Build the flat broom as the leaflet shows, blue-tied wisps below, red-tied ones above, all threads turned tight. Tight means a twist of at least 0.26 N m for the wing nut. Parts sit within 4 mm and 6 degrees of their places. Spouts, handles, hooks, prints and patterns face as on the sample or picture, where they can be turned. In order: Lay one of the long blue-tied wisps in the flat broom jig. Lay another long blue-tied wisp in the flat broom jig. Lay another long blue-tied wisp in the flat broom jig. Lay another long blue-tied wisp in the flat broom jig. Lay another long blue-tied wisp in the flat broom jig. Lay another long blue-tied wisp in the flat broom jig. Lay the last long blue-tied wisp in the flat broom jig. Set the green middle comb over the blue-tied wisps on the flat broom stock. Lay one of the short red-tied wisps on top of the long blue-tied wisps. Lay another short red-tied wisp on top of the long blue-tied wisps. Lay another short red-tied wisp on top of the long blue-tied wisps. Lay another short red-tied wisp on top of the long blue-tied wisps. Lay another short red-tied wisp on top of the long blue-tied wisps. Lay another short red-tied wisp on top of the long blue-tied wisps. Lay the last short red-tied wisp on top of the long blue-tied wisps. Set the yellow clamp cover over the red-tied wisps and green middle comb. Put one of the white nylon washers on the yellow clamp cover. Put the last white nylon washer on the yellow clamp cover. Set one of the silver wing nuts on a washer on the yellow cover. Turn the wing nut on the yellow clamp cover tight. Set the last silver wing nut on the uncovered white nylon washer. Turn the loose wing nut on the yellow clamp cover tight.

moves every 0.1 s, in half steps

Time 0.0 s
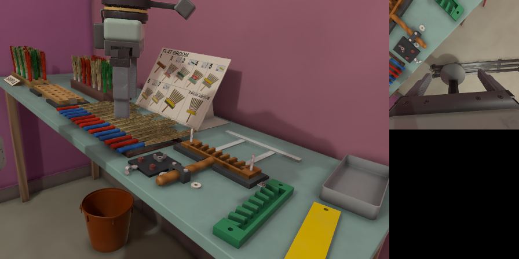C520 R472531366500600500511500401110e389437371

hold
R495488507
R491470520500496500460
R479474544500492500460
R463496573500490500460
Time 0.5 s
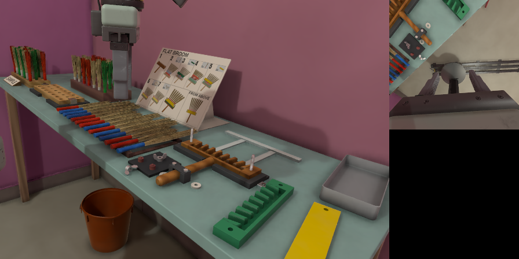C520 R469527373500600500515500401055e385436371

R454516589500490500460
R453524593500490500485
R455528593500490500500
R453530593500488500500
R453530593500488502500
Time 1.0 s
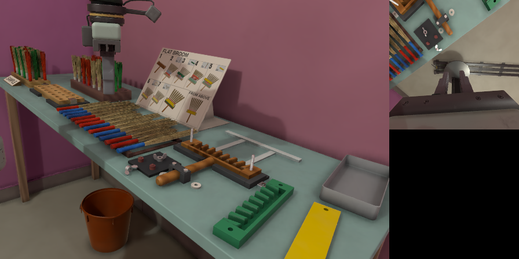C520 R455534399500600499525499403025e378435374

R455530593502490502500
R454530591502490500500
R452528591500490500500
R453528593500488500500
R455530593500488500500
